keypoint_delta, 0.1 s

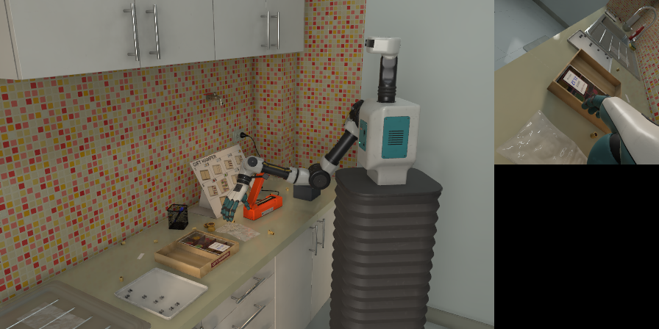R -49 766 1745, 0 100 0, -54 0 -84, 96, tips 15 -25 115, 21 119 116, 4 120 116, -13 120 113, -28 117 93. Base. Camera 860, -1 29 96, 100 2 0

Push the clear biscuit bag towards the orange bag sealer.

R500517499499500500499500500t500500500m500500500 B500500500
